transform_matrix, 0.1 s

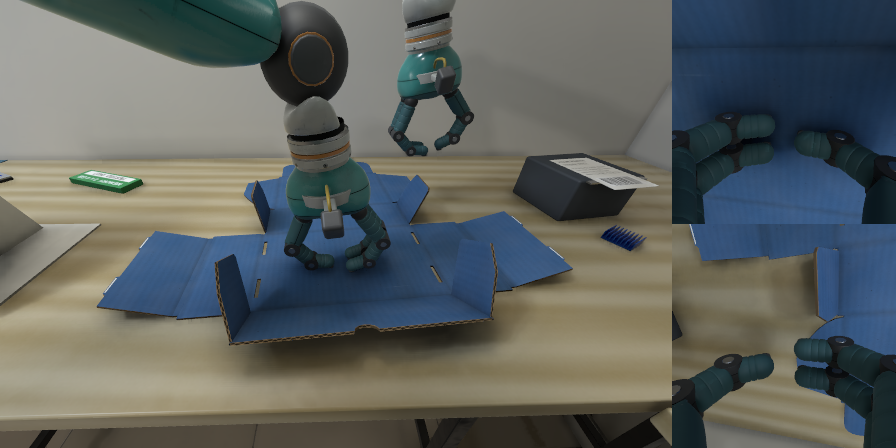R 630 -158 896, 1 -22 -98, -4 98 -22, 14, tips 0 -16 130, 12 15 130, -12 15 131. L 453 -6 803, 2 -14 -99, -4 99 -14, 14, tips 0 16 129, 12 -15 130, -12 -15 130. Base. Head 0 34. Camera 195 0 1046, 83 0 -56, 0 -100 0
right matrix: -0.999 -0.042 0.007 0.630 -0.042 0.975 -0.216 -0.158 0.002 -0.217 -0.976 0.896; gripper: 0.014; thumb: 0.000 -0.016 0.130; index: 0.012 0.015 0.130; middle: -0.012 0.015 0.131
left matrix: -0.999 -0.043 0.016 0.453 -0.045 0.989 -0.139 -0.006 -0.009 -0.139 -0.990 0.803; gripper: 0.014; thumb: 0.000 0.016 0.129; index: 0.012 -0.015 0.130; middle: -0.012 -0.015 0.130
base: 0.000 0.000 0.000
head: 0.001 0.601

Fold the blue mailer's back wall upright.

right matrix: -0.999 -0.043 0.016 0.636 -0.045 0.975 -0.219 -0.157 -0.006 -0.219 -0.976 0.889; gripper: 0.015; index: 0.012 0.015 0.131
left matrix: -0.999 -0.047 0.003 0.448 -0.047 0.988 -0.145 -0.003 0.004 -0.145 -0.989 0.787; gripper: 0.030; thumb: 0.000 0.032 0.138; index: 0.012 -0.015 0.131
head: 0.004 0.601
